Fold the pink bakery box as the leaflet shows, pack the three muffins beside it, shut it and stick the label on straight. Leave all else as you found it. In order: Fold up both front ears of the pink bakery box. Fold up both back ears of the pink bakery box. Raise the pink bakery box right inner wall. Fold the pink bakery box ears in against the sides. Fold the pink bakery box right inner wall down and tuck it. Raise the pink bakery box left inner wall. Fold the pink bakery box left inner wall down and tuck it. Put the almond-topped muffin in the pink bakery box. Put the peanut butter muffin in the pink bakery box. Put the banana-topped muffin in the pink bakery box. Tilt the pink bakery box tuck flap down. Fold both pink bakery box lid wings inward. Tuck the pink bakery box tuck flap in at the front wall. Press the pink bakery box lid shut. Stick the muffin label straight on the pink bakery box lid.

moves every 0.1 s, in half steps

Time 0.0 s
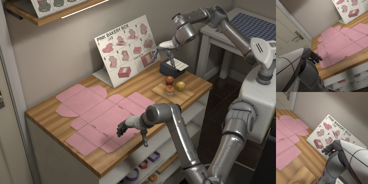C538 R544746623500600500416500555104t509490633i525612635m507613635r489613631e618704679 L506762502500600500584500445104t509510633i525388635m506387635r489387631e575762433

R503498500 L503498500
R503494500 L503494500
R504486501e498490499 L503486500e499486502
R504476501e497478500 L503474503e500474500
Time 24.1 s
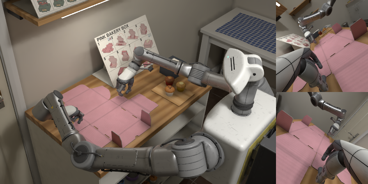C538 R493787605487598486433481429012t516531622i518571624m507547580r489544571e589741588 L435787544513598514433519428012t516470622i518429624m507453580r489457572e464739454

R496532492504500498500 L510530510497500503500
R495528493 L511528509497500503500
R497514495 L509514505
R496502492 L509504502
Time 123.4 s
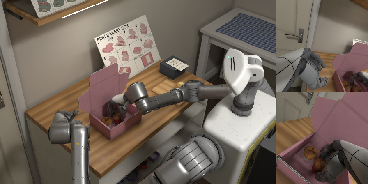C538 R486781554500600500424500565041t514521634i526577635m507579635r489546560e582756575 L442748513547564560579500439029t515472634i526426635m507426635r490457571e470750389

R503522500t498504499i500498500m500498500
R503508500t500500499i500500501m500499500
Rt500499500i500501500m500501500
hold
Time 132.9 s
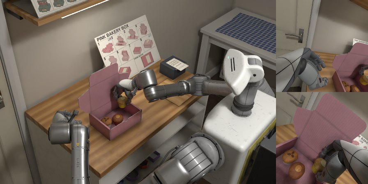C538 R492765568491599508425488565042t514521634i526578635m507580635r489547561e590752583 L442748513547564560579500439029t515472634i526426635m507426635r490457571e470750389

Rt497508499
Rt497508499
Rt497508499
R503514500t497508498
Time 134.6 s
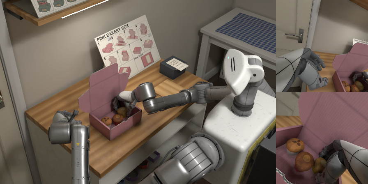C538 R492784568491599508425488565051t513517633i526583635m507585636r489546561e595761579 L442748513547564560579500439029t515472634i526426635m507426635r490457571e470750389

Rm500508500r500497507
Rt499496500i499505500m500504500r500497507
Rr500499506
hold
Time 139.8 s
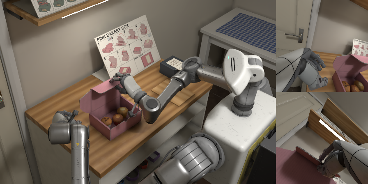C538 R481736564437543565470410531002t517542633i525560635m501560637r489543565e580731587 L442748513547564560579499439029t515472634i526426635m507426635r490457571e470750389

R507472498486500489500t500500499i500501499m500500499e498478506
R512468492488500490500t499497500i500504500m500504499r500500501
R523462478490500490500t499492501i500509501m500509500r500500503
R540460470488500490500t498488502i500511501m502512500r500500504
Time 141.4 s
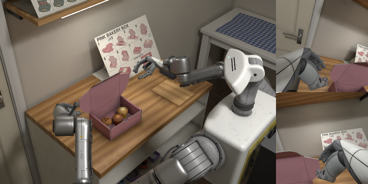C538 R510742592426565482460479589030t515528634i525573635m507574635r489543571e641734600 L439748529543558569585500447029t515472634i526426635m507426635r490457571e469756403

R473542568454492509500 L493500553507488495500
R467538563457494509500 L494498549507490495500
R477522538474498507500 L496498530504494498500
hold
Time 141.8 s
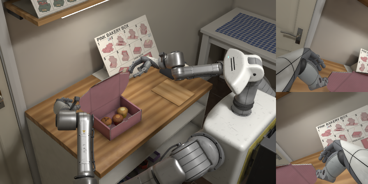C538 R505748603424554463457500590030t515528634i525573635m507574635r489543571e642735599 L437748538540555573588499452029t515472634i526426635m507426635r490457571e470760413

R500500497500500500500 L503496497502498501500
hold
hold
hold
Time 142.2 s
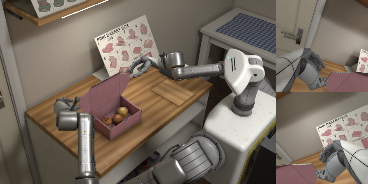C538 R505748602424554463456500590030t515528634i525573635m507574635r489543571e642735599 L437748537540555574588500453029t515472634i526426635m507426635r490457571e470760413

hold
R500498497
R499496494
hold
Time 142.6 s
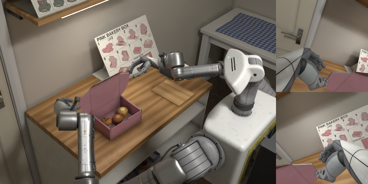C538 R504748602424554463456500590030t515528634i525573635m507574635r489543571e642735599 L437748538540555574588500453029t515472634i526426635m507426635r490457571e470760413

hold
hold
R483506483500508500500t500502500i501497500m500497500 L522506518500492500500t500498500i500503500m500503500
R464512465500516500500t500503500i500499500m500498499e445546489 L539512534500484500500t500497500i500502500m500502500
R463510463500522500500t501512498i500494499m500494498r500501498 L539510534500478500500t501487497i499506499m500506498r500499498
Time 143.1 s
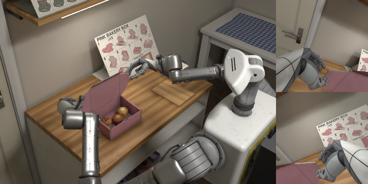C538 R500750599423554468462500592026t515529634i526572635m507572635r489543571e636740598 L441749541535555576591500458026t515470634i526428635m507428635r490457571e473765418

R476502470500526500500t500500501i500498500m500498500r500501500 L532502524500474500500t500499500i500502500m500502500r499500500
R489498478500528500500t500501501i500496500m500497501r500500501 L522498510500472500500t500499501i500504501m500504501
R499496489502526501500t500500501i500497501m500497501 L513498500500474500500t500502502i500503501r500500501
R502498494502516501500t501504500i500496500m500496500 L505498497500484500500t500498501i500505500m500504500
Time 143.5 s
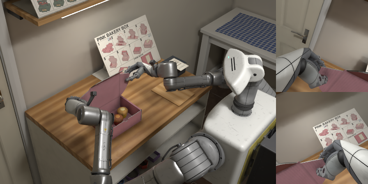C538 R497750595418554484481500598019t516533634i525568635m507568635r489544572e626749594 L445750545520555581597500476018t516467634i525432636m507432636r489457571e480772426

Rt501505500i500495500m500495500 Lt501496500i500507499m500506499
Rt501504500i500495500m500495500 Lt501495500i500506500m500505500
R500498497500502500500t501504500i500495500m500495500 L503500500502498501500t501495500i500505500m500505500
R506498487500516500500t501504500i500495500m500495500 L515500494502484501500t501496500i500505500m500505500
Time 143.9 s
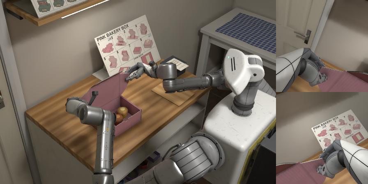C538 R497750595417554486484500599008t516538634i525562636m507562635r489543572e625750593 L445750545517555582598500480007t516462634i525439636m507438636r489456571e481773427

R510498475500530500500t500499500i500495500m500499500e460524483 L526498487500472500500t500500499i500506500m500501500
R511498468500534500500i500495500 L531498487500466500500t501493498i499504499m500505498
R508500465500532500500t501508497i499497498m499494497r500500499 L533500491500466500500t502481493i498508496m499511494r500500497
R505500463500528500500t502522493i498492496m499489495r500500497 L536500493500472500500t503470487i497512493m499515491
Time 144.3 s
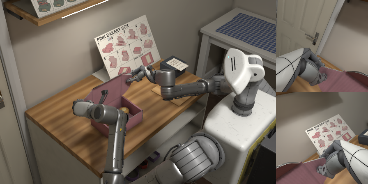C538 R499750590416554505506500600005t517538634i526557636m507562636r489543572e616756589 L449750542498554584600500502002t517459634i525444635m507438636r489456570e490780434

R503500461500526500500t504531487i497488494m499484492 L537498496500476500500t503472487m498516491r500500497
R499498460500522500500t503527488m499483491r500500497e442516476 L538498497500478500500t502474488i497511495m498516492r500500497
R496498461500520500500t502524489i497487494m498482491r500500497e442510476 L538498500500480500500t502475489i497513495r500500497
R489498463500516500500t502523489i496486494m497483492r500500497 L538498507500486500500t502475488i497513494m500512494r500500497
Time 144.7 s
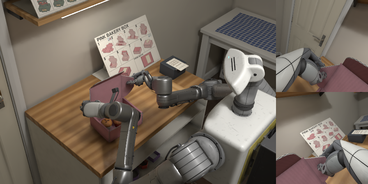C538 R500750584418554518521500598000t518545633i526557635m508561635r489544568e605760583 L455750541485554583598500517000t518456633i525443634m505443633r489456567e497783441

R485498465500510500500t502524489m499484492r500500497 L537500515501490498500t502475489i497514494m500509496r500499497e518502532
R481500466t502525488m503487493r500501497 L533500516t502474488i496515493r500499497
R480502474t502525488i498485493m502490495r500501497e467514474 L529500518t502474488m501507497r500499497
R484500482498500499500t502526488m499491496r500501497 L521500515t502473487i496514494
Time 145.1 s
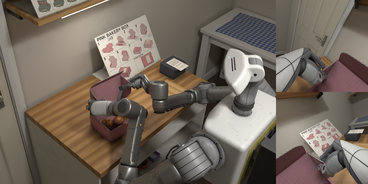C538 R497750578420554525529499596000t517543633i523559635m508557634r489544564e597763578 L461750543479554581597500526000t517458633i526441635m506444633r489455562e500784446

Rt503527487i499485493m498488494r500501497 Lt502473487i496516493r500499498
R490502490t503527488 Lt503473487m499511494
Rt503526488r500501498 L511500509500506500500t503473487r499499499
Rt503526488i498484494r500501499 Lt503473487
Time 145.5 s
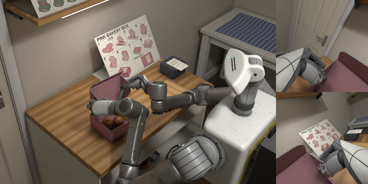C538 R497750578420554526531499595000t518544633i525560635m507558634r489545561e596763577 L462750544478554581596500527000t517457633i526440635m507442634r489454560e501784447

R492502488499494502500t503524488i498485494m499489494 L509502508500508500500t503475489i497516494m499511495
R495506481501496506500t502521490i498487495m499490495r500501500 L513506500503514500500t502478491i497514495m499509496
R498512470502498507500t502519492i497488496m498491496e499530473 L518514491507520501500t502480491i497513495m499508496
R505522463501498508500t501517493i498488496m498491496e507548459 L527526483509518502500t502482492i497512495m499508496
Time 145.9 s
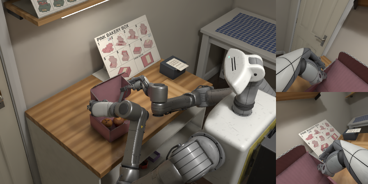C538 R498751576419552528532499595000t518544633i525561635m507559634r489547560e596766575 L463751542481552583597500522001t517457634i526439636m507442634r488454560e501786443

R511532458501496508500t501516493i498488496m499491496e521556452 L532536480510510500500t501483493i498512496m499508496
R512540460501494508500t501515494i498488496m500491496e530558450 L534544481508508499500t501484494
R509544466502494507500t501514495e534556448 L528548484508508499500t501485494i498512496
R507548472502494507500t501513495i497487496m499490495e539552449 L522550489506506499500t501486495
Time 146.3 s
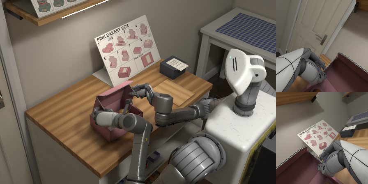C538 R502756570416546530533500594002t518544633i526563636m507561636r489547560e602778564 L468756537482546587598501520003t517458633i527436637m507440635r488454560e509792431

R506548479499494507500t501513495e542548452 L516550490506506499500t501486495m499509496
R507546485499494504500t501513495e542544454 L510548490506506499500t501486495
R509544489500494503500t501513495i497487495 L508542491504506498500t501486495
R505530494t501513495m499490495 L504528495t501486495i497514495m500508496
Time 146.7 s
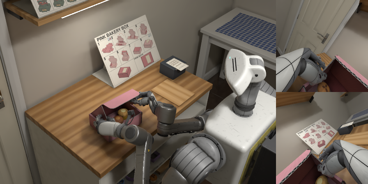C538 R505764566414541530533499595003t517543633i527563637m508562636r489547560e610787555 L470765534482541590598501519003t517458633i527437636m506440635r488454560e515795422

Rt501514495 L503514503500504497500t501486495
Rt501514495i497488496m499491496 L503506505t501486495
Rt501514495 Lt501486495
Rt501511496i498491497m499493497 Lt501488496i496512496m500507497
Rt500504499i499497499m500498499 Lt501490497i497511497
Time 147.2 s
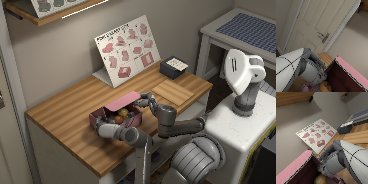C538 R505766566413540530533499595004t517543633i527564636m507561636r489547560e611787555 L470767533483540590598501519003t517458633i527438636m507440635r488454560e516796420

Rt500499500i500500499m500501500 Lt501492498i497510497m500506498
Ri500501500 Lt501493498i498509497m499505498
Rt500499500m500501500 Lt501493498
Rt500499500 Lt501493498
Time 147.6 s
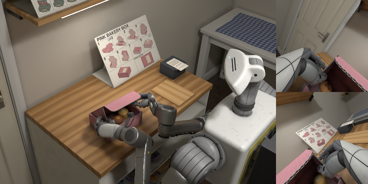C538 R505767566413540529532499595008t517541633i527566637m508563636r489547560e611787555 L470767533483540590598500519004t517459634i527438636m506441635r488454560e516796421

Rt500497500i500502500m500503500 Lt501494498i498508497m500504498
Rt499492500i499506499m500508499r500499503
R500500500t498490500i499507498r500497506
Rt499493501i498505498m499505500r500497507
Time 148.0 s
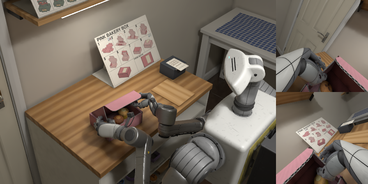C538 R505767566413541528531500595023t516532633i526572635m508571635r489545565e611787555 L471768534483540590598500518003t517459634i527438636m507441634r488454560e516796421

Ri499501499r500498507 Lt501495499i498507498r500500501
Ri500498501
R503498497m500499500r500500503
R511498483 Lm500503499
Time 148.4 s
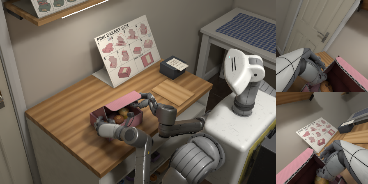C538 R505767565413541528531500595025t515531634i526572636m507571635r489543570e611787555 L471768534484540590598500518003t517460634i526439636m507441634r488454561e516796421

R521496468r500500501e506520467
R532494461i500497499e515530450 Lt502494498
R539494465t500498500i500498499m500502500e520522462
R546490494t499495500i500502499m500505500e533508494
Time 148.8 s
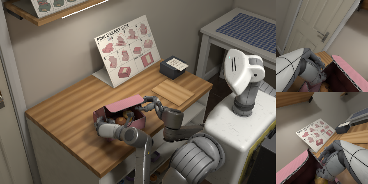C538 R511766559413541528531500595025t515530634i526572636m507571635r489543571e615792548 L471768534484540590598500517001t517458633i526440636m507442634r488454561e516796420

R549482525t499492500i499507499m500509500e542496521
R545470539508492491500t498490500i500511500m500510500
R538456539515482481500t499491499i500511500m500511500 Li499503499m500499500
R523436529521474471500t498490499i500510500m500510500e511452581 Lm500499500
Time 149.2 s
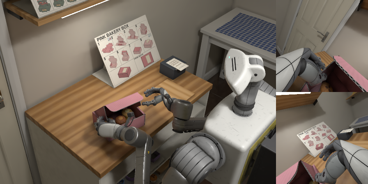C538 R520760565414545525524493597048t513518634i526582635m507582635r489543571e623788556 L471768534484540590598500517001t517460634i525441635m507443634r488454561e516796421

R507424516525470466500t499493499i500506500e484438590 Li500503499
R495418503527468463500t500498500e462430588 Lm500501500
R485418496529468464500e450424581
R474422484528468466500e438418570
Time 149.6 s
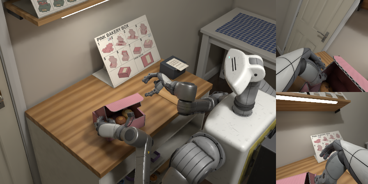C538 R519742567425565516492468594060t512512634i526588635m507589635r489543571e616774574 L471768534484540590598500517001t517459634i526441635m507443634r488454561e516796420

R465428474526468465500e425416558
R452446461527468463500e418420541
R441466449527466463500e416426527
R433482446527466463500e419432514
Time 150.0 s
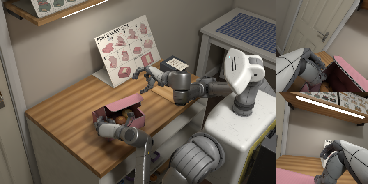C538 R509733558442580515459456580060t512513634i526588635m507589635r489543571e598756584 L471768534484540590598500518001t517459634i526441635m507443634r488454561e516796420

R430494446526468465500e424436505
R429502445526468465500e429440502
R429508448525468466500e433444494
R432512450520472472500e439456486
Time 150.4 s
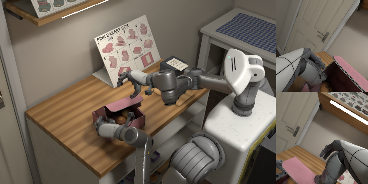C538 R494735547461590521431457558060t512513634i526588635m507589635r489543571e581742584 L471768534484540590598500518001t517459634i526441635m507443634r488454561e516796421

R438516455515480479500e448470481
R464520471507488488500
R489522488 Lt501496499i499502499
R501516498 Lt500499500i500501500
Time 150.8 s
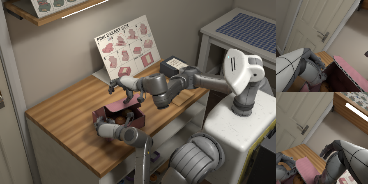C538 R488739542467591523424460551060t512513634i526588635m507589635r489543571e574739580 L471768534484540590598500517001t517459634i526441635m507443634r488454561e516795420

Lt500501500i500499500m500499500
R503502500
Lt500501500i500499500m500499500
Lt500501500i500499500m500498500
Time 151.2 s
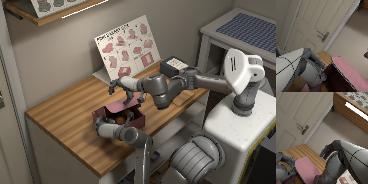C538 R488739542467591523424460551060t512513634i526588635m507589635r489543571e575740580 L471768534484540590598500517004t517461634i526439636m507442634r488454561e516795420

Lt500503500i500497500m500496500
Lt499507500i500492500m500491501r500501503
Lt499508500i500491500m500490501r500501505
Lr500501506
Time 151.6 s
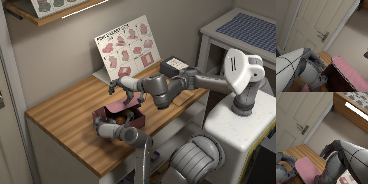C538 R488739542466591523424460551060t512513634i526588635m507589635r489543571e575740580 L471768534484540590598500517020t516468634i526431636m507432635r489455565e516795420

Lr501501506
Lm500498500r501501505
Rt500501501 L503498497
L510498490r500501502
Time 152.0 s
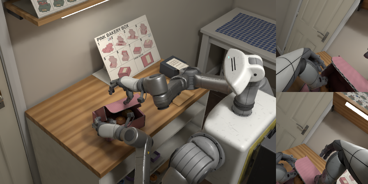C538 R488739542466591523424460551059t512513634i526588635m507589635r489543571e575740580 L471768533484540590598500517024t515469634i526430636m507429635r489456571e516795420

L518496481
L524494470e509504479
L520494462e506502471
Rt500499499 L499490450e496496458
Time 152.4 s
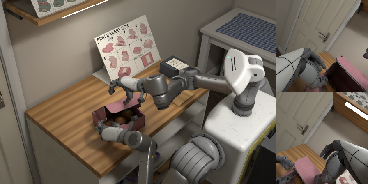C538 R488739542466591522424460551059t513514635i526588635m507589635r489543571e575740580 L475767526484541590598500517024t515470634i526430636m507429635r489457571e518796415

R501498498 L475486449499502502500i499502500m500501501e478486448
R501498498 L454484468494514508500t501496501i499506500m500504501e440468444
L441482496490530515500i500506500m500505500e405448446
L441484525485542521500t501496500i500506499m500506499e384430455
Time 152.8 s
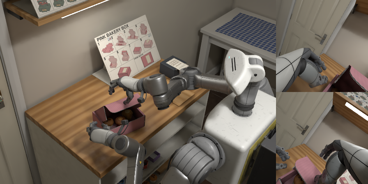C538 R488739542466591523424459551059t512513634i526588635m507589635r489543571e575740580 L465764522494545589600508502016t516466635i526435636m507433636r489457571e507790403

L446488544483548525500t501495500i500506500m500506500e376414469
L452490553483550527500t501495500i500505500m500505500e377400483
L456490557483552527500i500505500m500505500
L458490558481552526500t501495500i500506500m500506500
